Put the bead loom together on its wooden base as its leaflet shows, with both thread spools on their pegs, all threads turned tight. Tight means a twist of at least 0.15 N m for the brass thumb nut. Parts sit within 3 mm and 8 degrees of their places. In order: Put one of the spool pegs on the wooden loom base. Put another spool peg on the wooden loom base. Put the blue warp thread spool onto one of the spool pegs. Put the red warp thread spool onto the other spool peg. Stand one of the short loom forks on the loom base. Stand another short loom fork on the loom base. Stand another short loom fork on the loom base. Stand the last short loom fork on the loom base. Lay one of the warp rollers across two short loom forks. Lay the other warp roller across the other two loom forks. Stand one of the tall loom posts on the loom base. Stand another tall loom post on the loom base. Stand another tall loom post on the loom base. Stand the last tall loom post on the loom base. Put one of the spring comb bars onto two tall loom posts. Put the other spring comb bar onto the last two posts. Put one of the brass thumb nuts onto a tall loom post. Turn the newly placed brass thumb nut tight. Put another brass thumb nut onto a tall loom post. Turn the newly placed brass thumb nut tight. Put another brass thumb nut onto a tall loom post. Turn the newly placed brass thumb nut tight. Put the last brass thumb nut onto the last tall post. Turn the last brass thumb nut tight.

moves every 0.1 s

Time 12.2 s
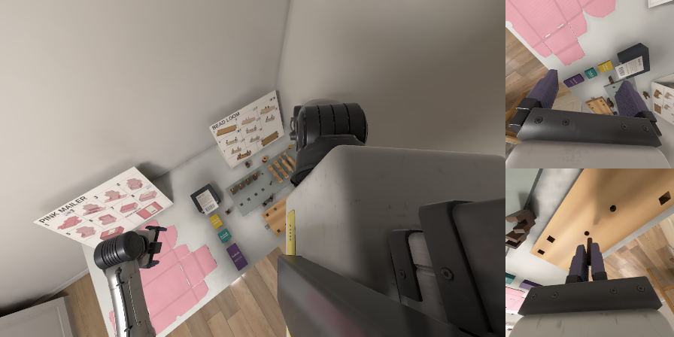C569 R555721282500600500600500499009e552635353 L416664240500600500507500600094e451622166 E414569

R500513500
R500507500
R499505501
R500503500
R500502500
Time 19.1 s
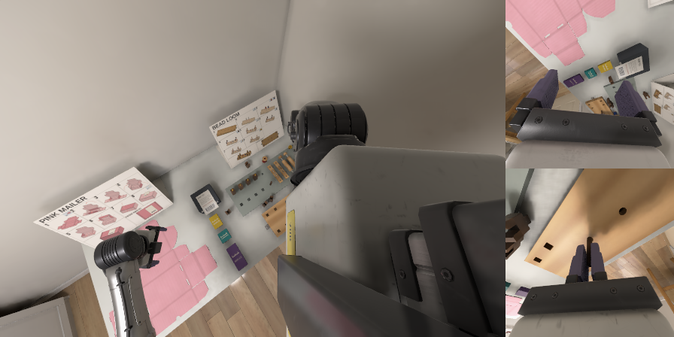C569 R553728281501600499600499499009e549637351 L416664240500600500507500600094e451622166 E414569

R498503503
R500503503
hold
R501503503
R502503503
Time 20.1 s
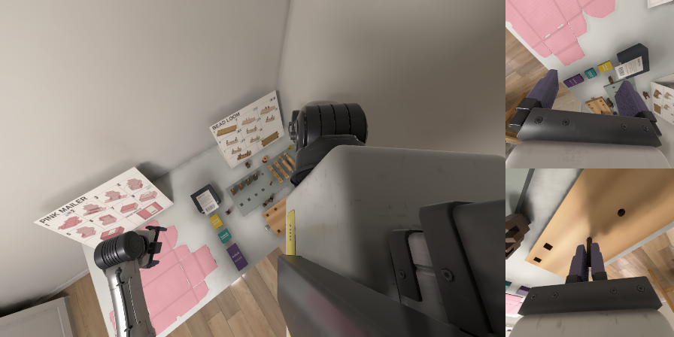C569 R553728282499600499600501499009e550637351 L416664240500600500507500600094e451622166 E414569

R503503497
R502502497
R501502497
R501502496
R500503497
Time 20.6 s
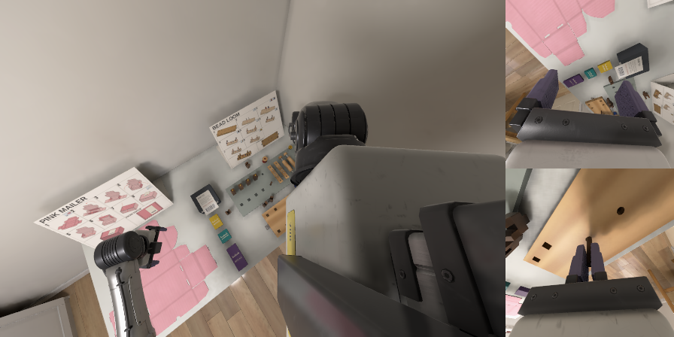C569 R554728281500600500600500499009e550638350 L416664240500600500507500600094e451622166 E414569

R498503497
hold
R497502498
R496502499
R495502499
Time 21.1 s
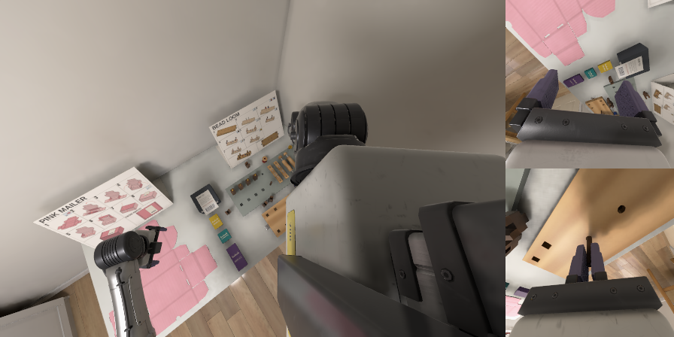C569 R553728280501600499600499499009e550638350 L416664240500600500507500600094e451622166 E414569

R495503500
R498502501
R499503501
hold
R499504501
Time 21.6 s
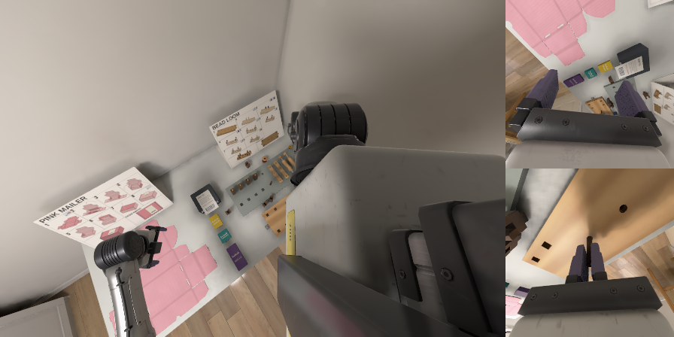C569 R553729280501600499600499499009e550638350 L416664240500600500507500600094e451622166 E414569

hold
R499502501
R499502501500500500500
R499503500
hold
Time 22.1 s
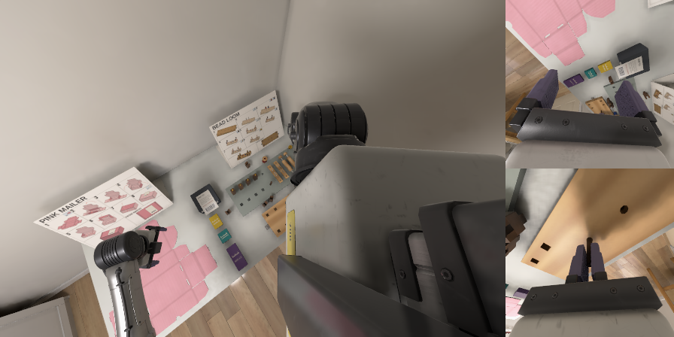C569 R553730280501600499600499499009e550638349 L416664240500600500507500600094e451622166 E414569

R500502500500500500500
R500503500
R500503500
R500503500
R500503500499500499500
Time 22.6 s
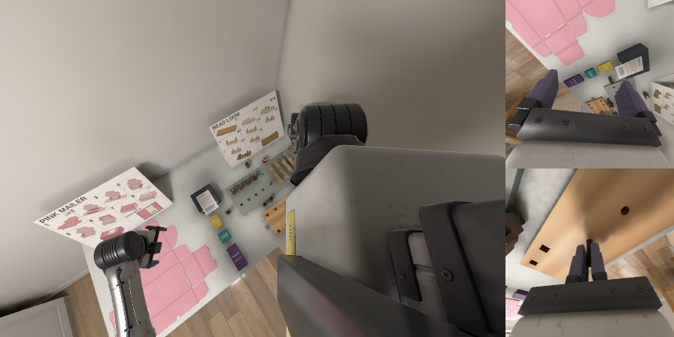C569 R553731280501600498600499499009e550639349 L416664240500600500507500600094e451622166 E414569

R500503500
R500503500500500500500
R500503499
R500503499
hold
R500503500
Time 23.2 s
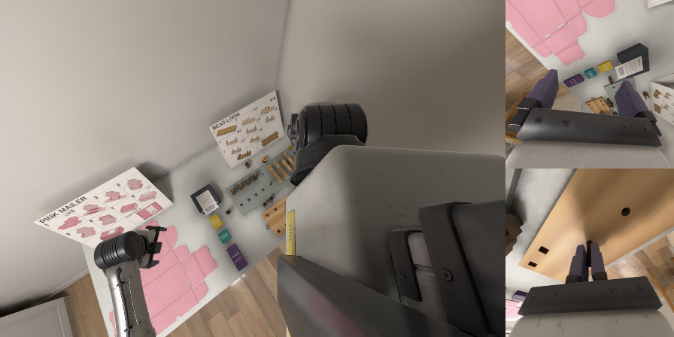C569 R553732280501600498600499499009e549639348 L416664240500600500507500600094e451622166 E414569

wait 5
R500500500
hold
hold
hold
hold
R500500500500500500510
hold
hold
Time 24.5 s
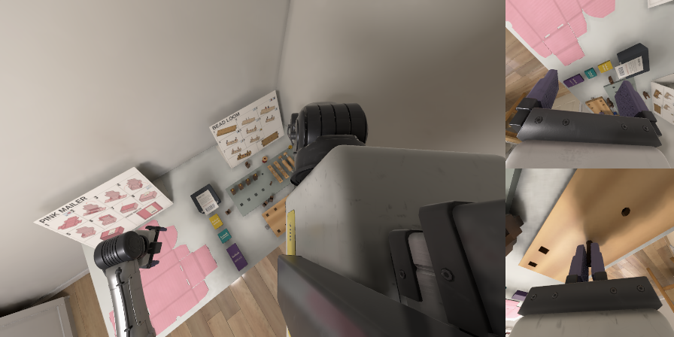C569 R553732280501600498600499499009e549639349 L416664240500600500507500600094e451622166 E414569

hold
hold
hold
R500495499
R500485499
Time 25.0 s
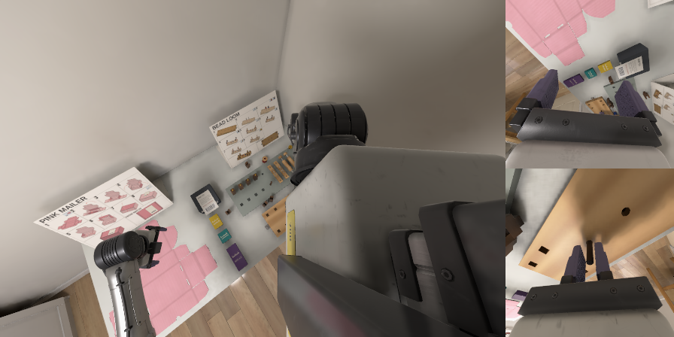C569 R553731280501600498600499499019e549639349 L416664240500600500507500600094e451622166 E414569

R497472505500500500504
R492463513
R482466526
R472479540501500501500
R465489550
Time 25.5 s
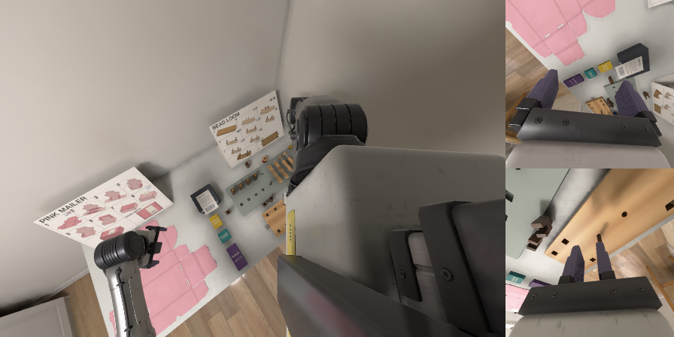C569 R546716290501600498600499499023e547628361 L416664240500600500507500600094e451622166 E414569

R464493554
R465496552501500500500
R466500549
R474509538501500501500
R484519524
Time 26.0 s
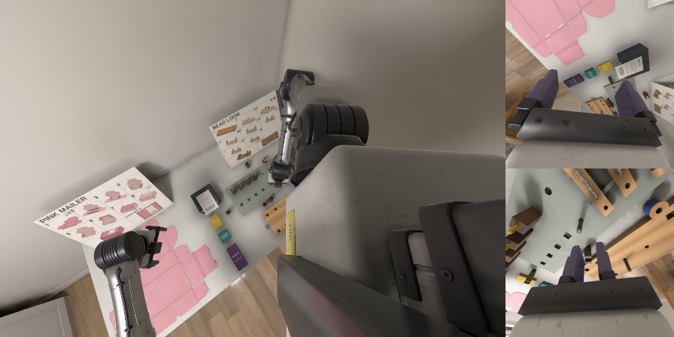C569 R529716315500600500600500499023e539613373 L416664240500600500507500600094e451622166 E414569

R494522509
R498516502
R500510501
R501506500
R500504499
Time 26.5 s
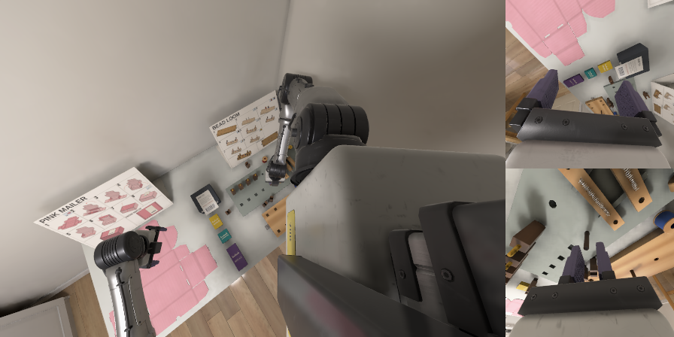C569 R528723317500600500600500499023e538616371 L416664240500600500507500600094e451622166 E414569

R500503500
hold
hold
hold
R497509501
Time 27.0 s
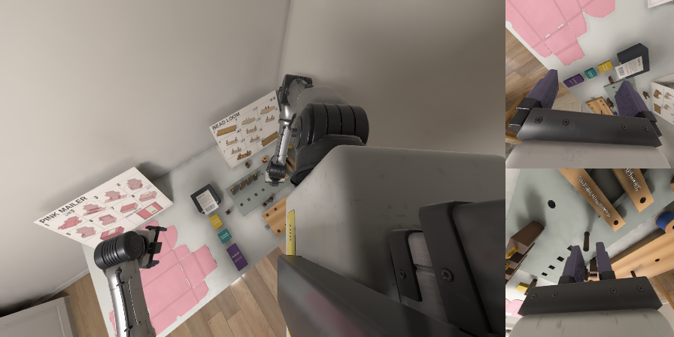C569 R528724317500600500600500499023e538617370 L416664240500600500507500600094e451622166 E414569

R495517502e493510494
R495517501
R498511501
R501507501500500499500
R500505500500500499477
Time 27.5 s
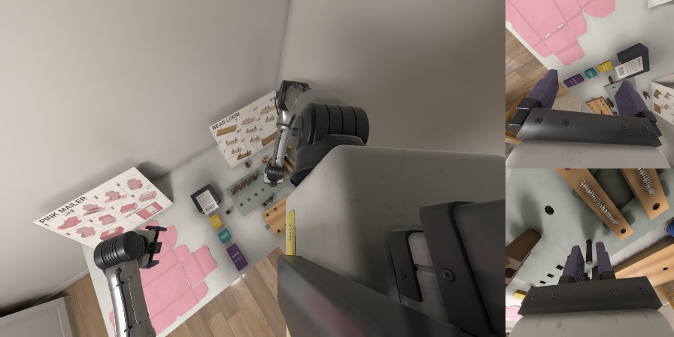C569 R526731318500600500600500499023e536620368 L416664240500600500507500600094e451622166 E414569

R499503499
R500502500
hold
hold
hold
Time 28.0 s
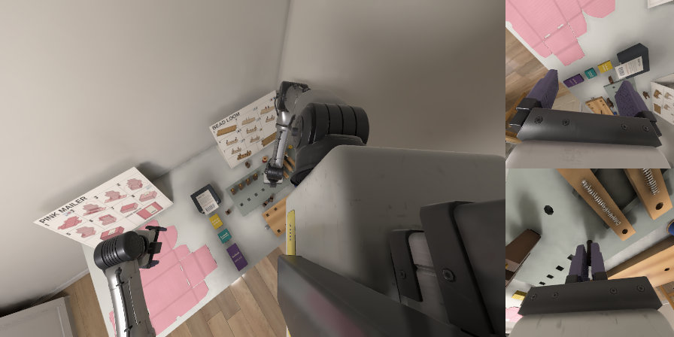C569 R526732318501600500600499499009e536621367 L416664240500600500507500600094e451622166 E414569

hold
hold
hold
R500489500
R502478498
R514471492
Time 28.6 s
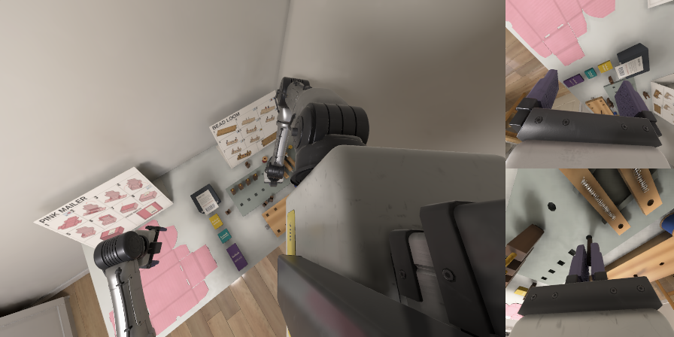C569 R527726317500600500600500499009e536619369 L416664240500600500507500600094e451622166 E414569

R528471482
R543478473
R550487468
R554492465
R555493464
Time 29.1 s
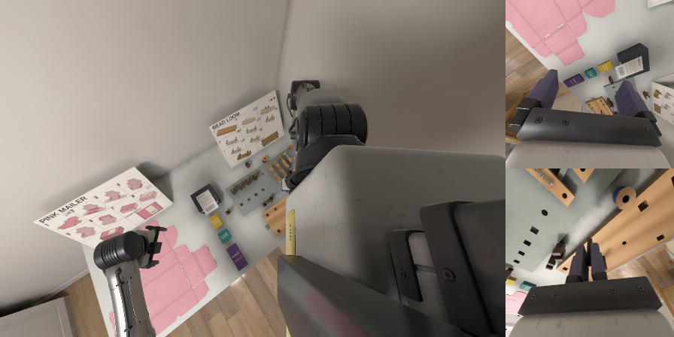C569 R550717303501600500600499499009e547619368 L416664240500600500507500600094e451622166 E414569

R553496466
R548502469
R533513479e515517480
R517522490e506515484
R503520497e500511490
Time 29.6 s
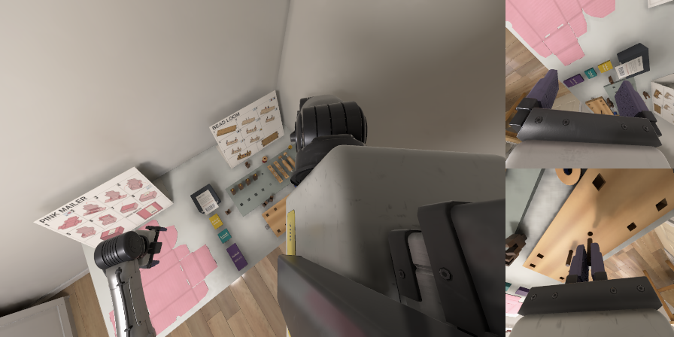C569 R567723292500600500600500499009e557628358 L416664240500600500507500600094e451622166 E414569

R501513499
R500507500
R500505501
R500503501
R500502500
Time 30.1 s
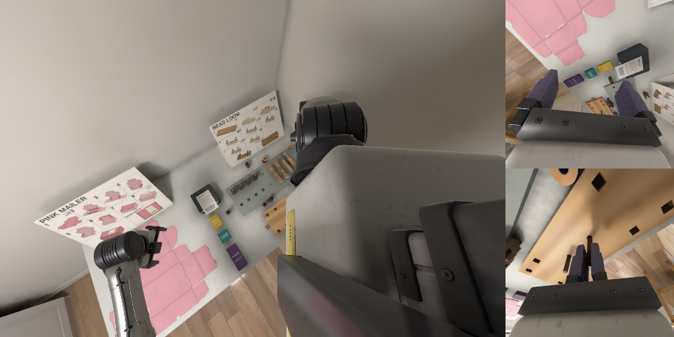C569 R568725292501600500600499499009e557630356 L416664240500600500507500600094e451622166 E414569

hold
hold
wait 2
R500502500
R500505500
R500506500
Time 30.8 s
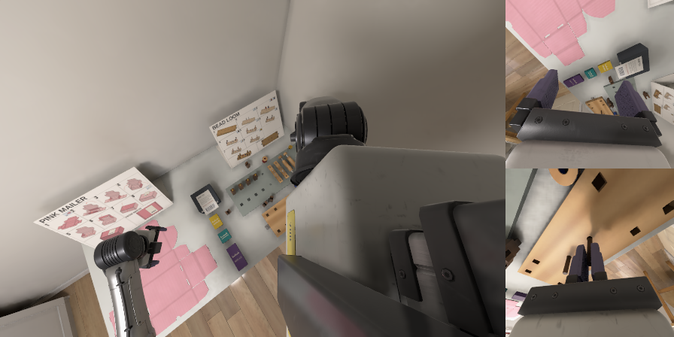C569 R567727292501600500600499499009e557630356 L416664240500600500507500600094e451622166 E414569

R500506500
R500506500
R500507500
R500506500
R500506500
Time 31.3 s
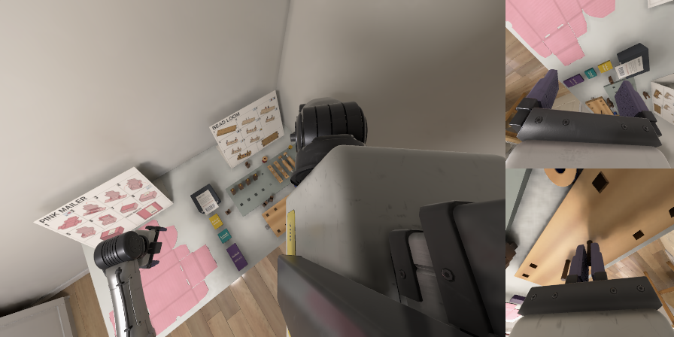C569 R567730292501600500600499499009e557632354 L416664240500600500507500600094e451622166 E414569

R500506501
R500504500
hold
hold
R500501500500500500510
hold
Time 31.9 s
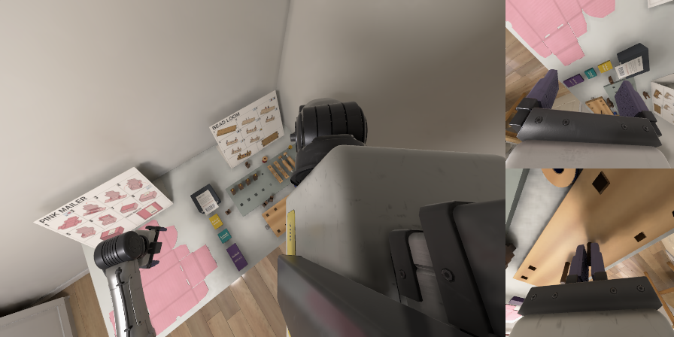C569 R567731292500600500600500499009e557632354 L416664240500600500507500600094e451622166 E414569

hold
hold
R500497500
R500485500
R500475506500496500522
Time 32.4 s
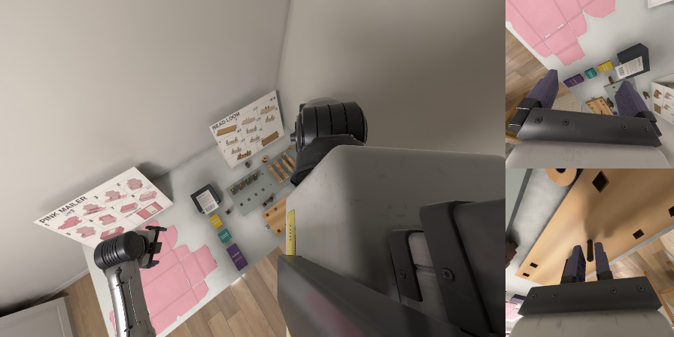C569 R567728292501600500600499500023e557632355 L416664240500600500507500600094e451622166 E414569

R498474524500485500500
R494481543500472501500
R492493557500463501500
R492505557500462500500
R495518542500472500500
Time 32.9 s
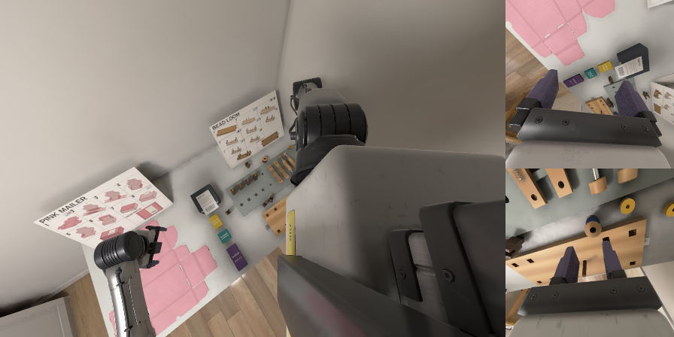C569 R564723315500600500587500550041e549618368 L416664240500600500507500600094e451622166 E414569

R497523523500484500500e489504499
R500519508
R499512502
R500507500
R500505500
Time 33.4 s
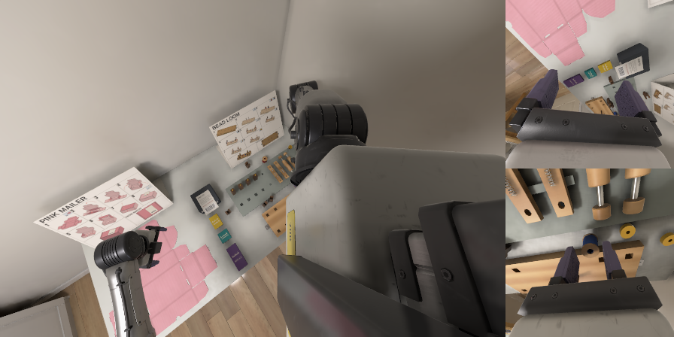C569 R564731318500600500582500557041e546621367 L416664240500600500507500600094e451622166 E414569

hold
R500501500
hold
hold
R500506500
R500512499
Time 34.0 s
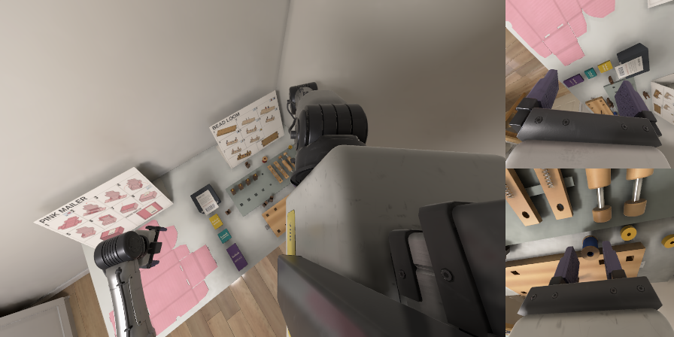C569 R564733319500600500582500557041e547622366 L416664240500600500507500600094e451622166 E414569

R500515499
R501515499
R501513501
R500510500
R499507500
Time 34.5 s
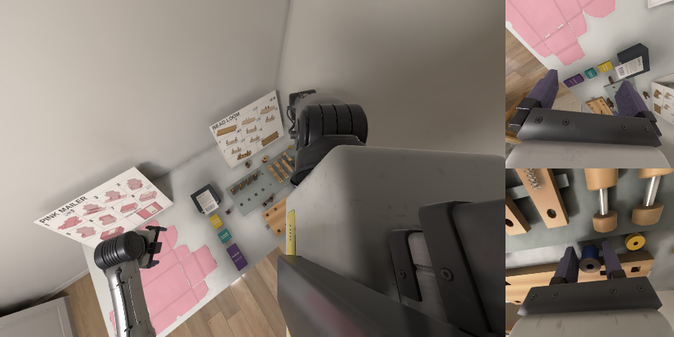C569 R564739318500600500582500557041e547626362 L416664240500600500507500600094e451622166 E414569

R500505500500500500460
R500504500
hold
hold
hold
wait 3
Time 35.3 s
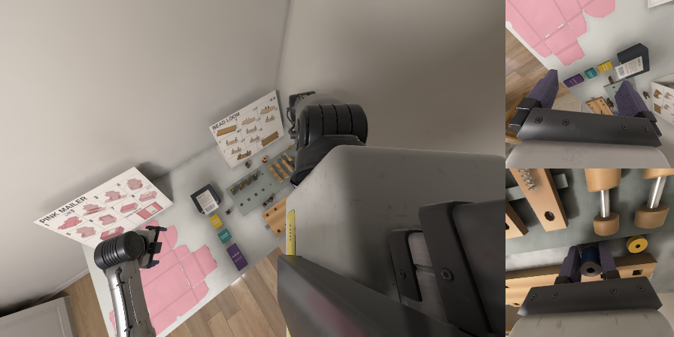C569 R564741318500600500582500557031e547627361 L416664240500600500507500600094e451622166 E414569

R500491499
R500481497
R501470492
R502464483
R503463469
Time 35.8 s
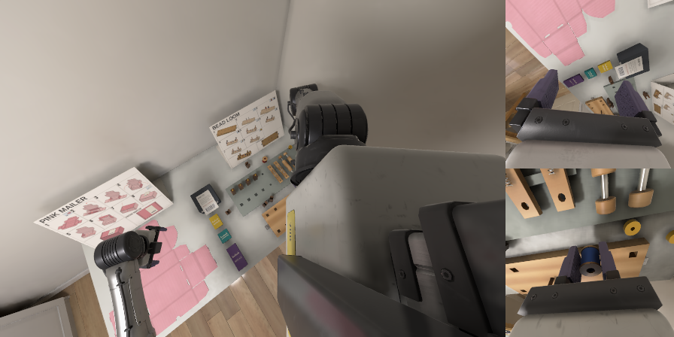C569 R564730315500600500582500557031e547622366 L416664240500600500507500600094e451622166 E414569

R504466459
R504471454e503512490
R504477456
R503492468
R502507480501500500500
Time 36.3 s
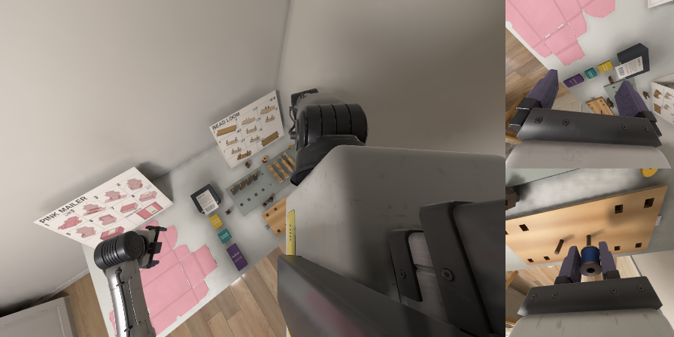C569 R566717295500600500582500557031e549626362 L416664240500600500507500600094e451622166 E414569

R501514492
R500511497
R500507501
R500505500
R500504500
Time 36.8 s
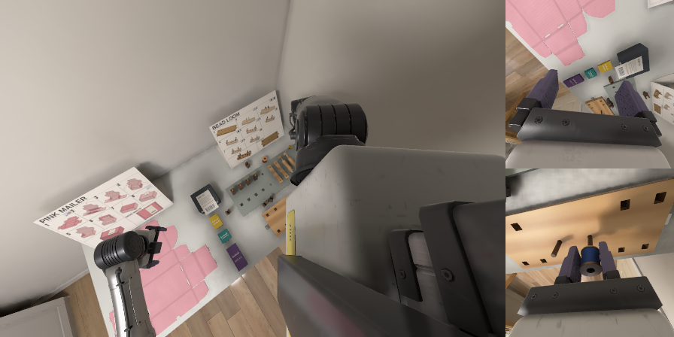C569 R566722293500600501582500557031e550630358 L416664240500600500507500600094e451622166 E414569

hold
hold
hold
R500501499
R500504500499500500500
R499506500
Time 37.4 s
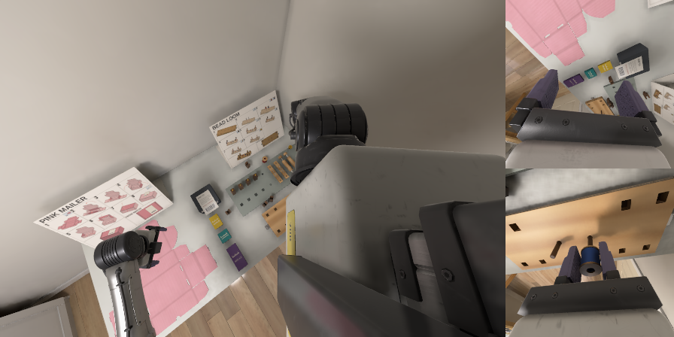C569 R566723293500600501582500557031e550631358 L416664240500600500507500600094e451622166 E414569

R499506500
R500506499
R500506500
R500506500
R500506501
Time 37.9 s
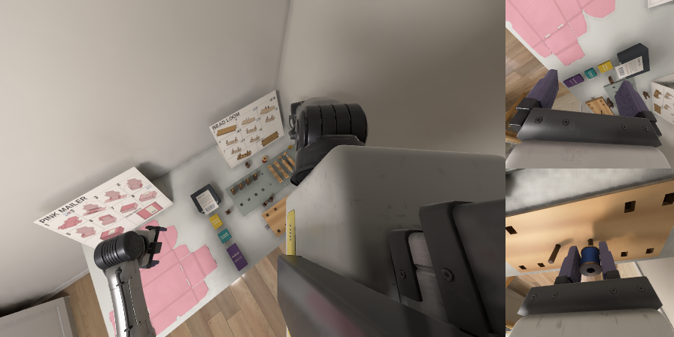C569 R566726293500600500582500557031e550632356 L416664240500600500507500600094e451622166 E414569

R500506500
R500505500
R500505499
R500506500
R500506500
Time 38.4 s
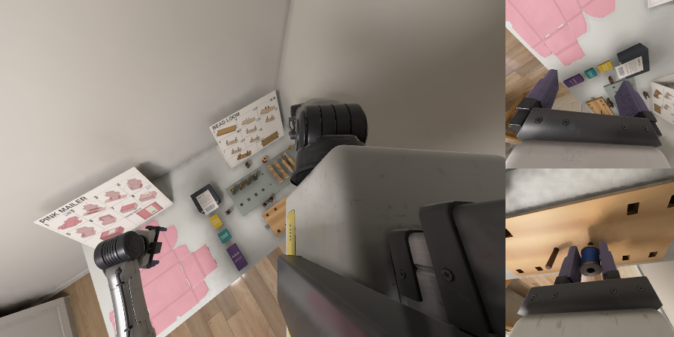C569 R566729293500600500582500557031e550633355 L416664240500600500507500600094e451622166 E414569

R500506500
R500506500
R500506500
R500506500
R500506500
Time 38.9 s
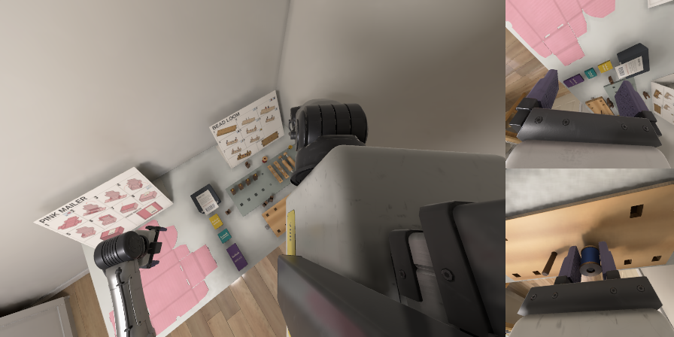C569 R566732293500600500582500557031e550635354 L416664240500600500507500600094e451622166 E414569

R500506500
R500505500
R500506500
R500505501
R500503500
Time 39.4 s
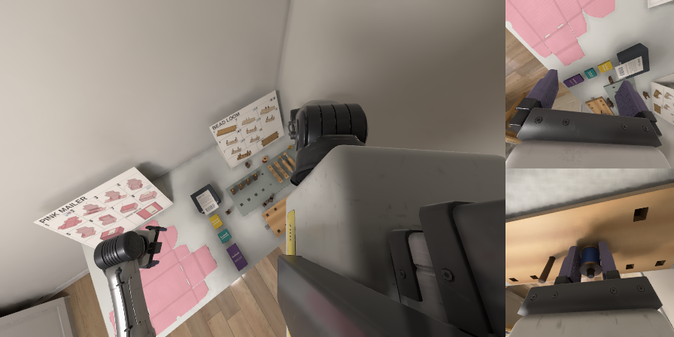C569 R566735293500600500582500557031e550636352 L416664240500600500507500600094e451622166 E414569

hold
hold
R500500500
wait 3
R500500500500500500510
hold
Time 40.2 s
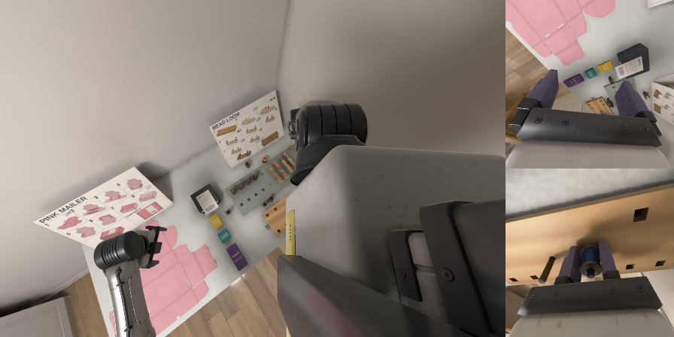C569 R566735293500600500582500557031e550636352 L416664240500600500507500600094e451622166 E414569

hold
hold
hold
hold
R500498500
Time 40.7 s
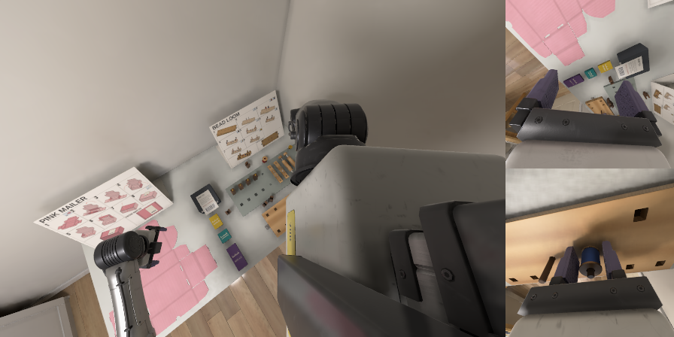C569 R566735293500600500582500557041e550636352 L416664240500600500507500600094e451622166 E414569

R501489500
R500478501500500500504
R498464504
R492458511501500500500
R480468528502500502500
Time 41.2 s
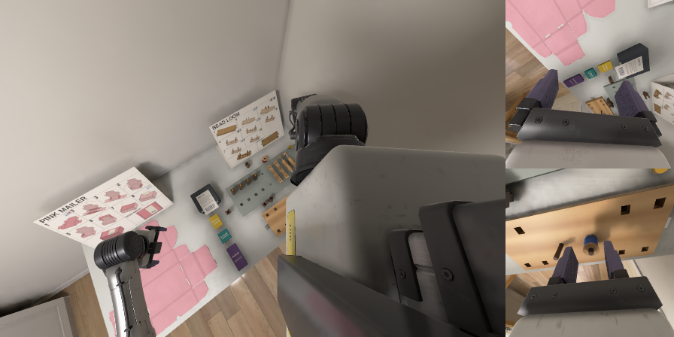C569 R564720296500600501582500557045e549629359 L416664240500600500507500600094e451622166 E414569

R468485543504500503500
R461496551505500503500
R459500552504500503500
R460502553504500503500
R461502553505500504500
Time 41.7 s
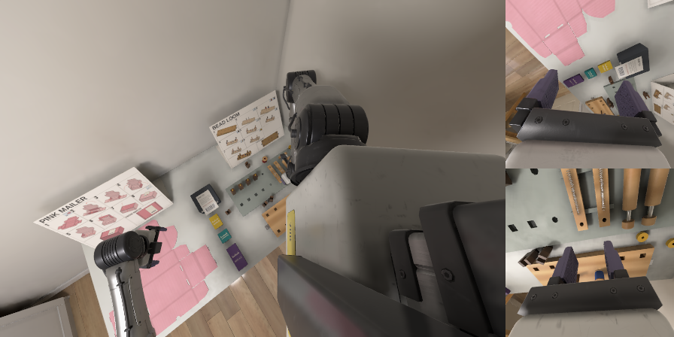C569 R545718322494599508582500557045e542614372 L416664240500600500507500600094e451622166 E414569

R461502552505500504500
R461501552505500503500
R460501553504500503500
R461502552504500503500
R463506550505500503500
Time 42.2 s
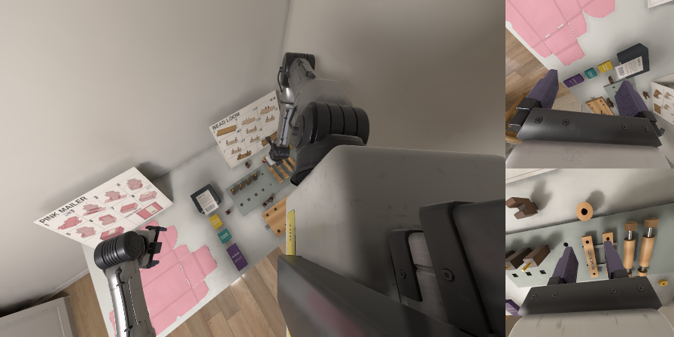C569 R525719349489598516582500557045e537602378 L416664240500600500507500600094e451622166 E414569

R467511543504500503500e488497501
R479519527502500502500
R490523513
R498520503501500500500
R500512500
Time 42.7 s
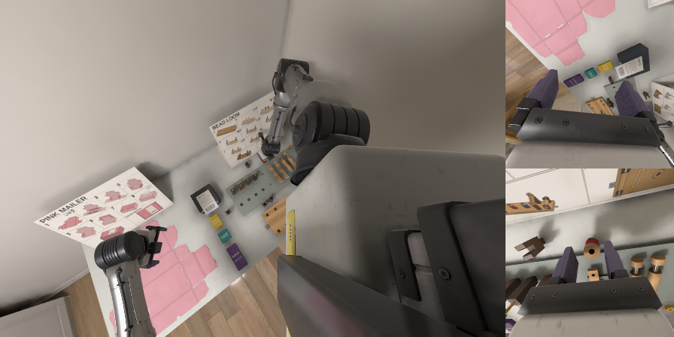C569 R518732358487597520582500557045e534610375 L417667239500600500507500600094e452626166 E414569

R500507501
R501505500
R501503500
R500502500
hold
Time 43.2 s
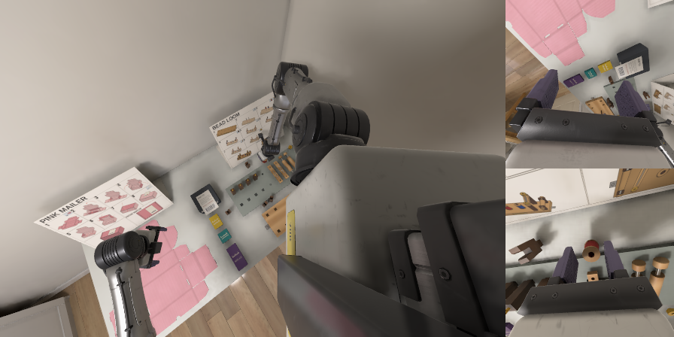C569 R518734358487597520582500557045e534612374 L417667239500600500507500600094e452626166 E414569

hold
hold
R500506500
R501512500
R501516499
R501516499
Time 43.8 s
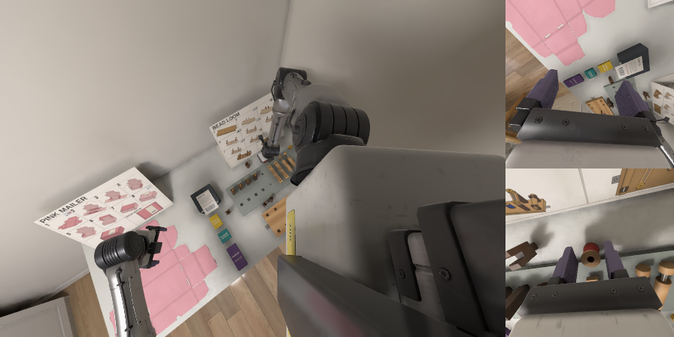C569 R519739358487597520582500557045e534616372 L417667239500600500507500600094e452626166 E414569

R500513500
R500510500
R499507500
R499505500500500500460
R500503500500500500460
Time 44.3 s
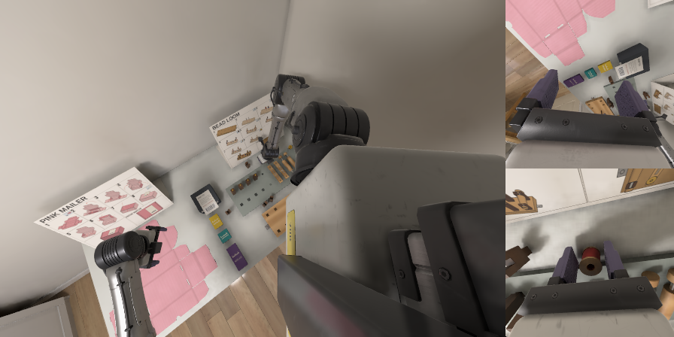C569 R518744358487597520582500557044e534620370 L417667239500600500507500600094e452626166 E414569

R500502501500500500460
R500501500500500500460
hold
hold
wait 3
R500490499
